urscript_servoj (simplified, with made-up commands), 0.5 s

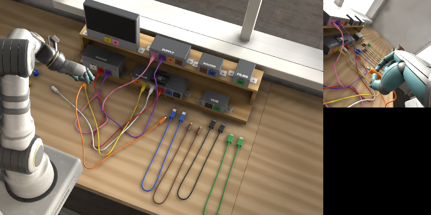R joints -11 22 16 118 -56 75 150, 416 10 968, 12 -24 -96, 2 -97 24, 1, tips 15 29 91, 16 47 93, 6 37 53. Torso joints 580. Base. Camera -333 -520 2160, 53 19 -83, 39 -92 4
servoj([-0.1997, 0.3778, 0.2779, 2.0585, -0.9748, 1.3164, 2.6151])
rq_move(253)
set_thumb([0.015, 0.029, 0.091])
set_index([0.016, 0.047, 0.093])
set_middle([0.006, 0.037, 0.053])
set_torso([0.580])
set_base([0.000, 0.000, 0.0000])

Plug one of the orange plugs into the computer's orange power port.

servoj([-0.1390, 0.6276, 0.1455, 1.9783, -1.1851, 1.1131, 2.7127])
rq_move(255)
set_thumb([0.017, 0.048, 0.078])
set_index([0.019, 0.028, 0.078])
set_middle([0.006, 0.037, 0.054])
set_base([0.000, 0.000, 0.0001])
